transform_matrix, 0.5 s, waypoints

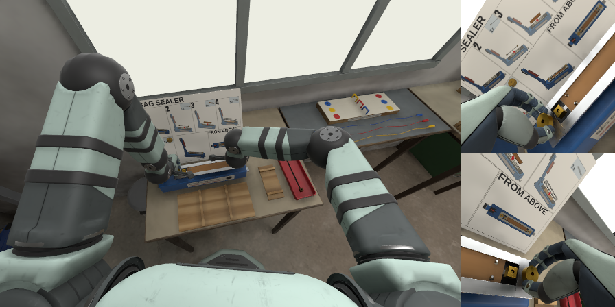R 520 -2 104, 0 1 -100, 97 -25 0, 17, tips 12 24 104, 20 55 105, 5 53 104, -9 36 47. L 453 240 105, 0 0 -100, -97 -23 0, 18, tips 13 -24 104, 20 -54 105, 5 -56 105, -9 -36 46. Base. Head 4 57. Camera 125 5 760, 54 4 -84, 7 -100 0
right matrix: 0.249 0.969 0.001 0.520 0.968 -0.249 0.013 -0.002 0.013 -0.002 -1.000 0.104; gripper: 0.017; thumb: 0.012 0.024 0.104; index: 0.020 0.055 0.105; middle: 0.005 0.053 0.104; ring: -0.009 0.036 0.047
left matrix: 0.233 -0.972 -0.002 0.453 -0.972 -0.233 -0.003 0.240 0.003 0.003 -1.000 0.105; gripper: 0.018; thumb: 0.013 -0.024 0.104; index: 0.020 -0.054 0.105; middle: 0.005 -0.056 0.105; ring: -0.009 -0.036 0.046
base: 0.000 0.000 0.000
head: 0.069 0.994

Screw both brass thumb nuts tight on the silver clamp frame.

right matrix: 0.111 0.994 -0.001 0.522 0.994 -0.111 0.012 -0.001 0.012 -0.003 -1.000 0.106; gripper: 0.019; thumb: 0.012 0.023 0.104; index: 0.020 0.056 0.105; middle: 0.005 0.055 0.105
left matrix: 0.366 -0.931 -0.003 0.453 -0.931 -0.366 -0.005 0.242 0.003 0.005 -1.000 0.106; gripper: 0.020; thumb: 0.013 -0.023 0.104; index: 0.020 -0.055 0.105
base: 0.000 0.000 -0.001
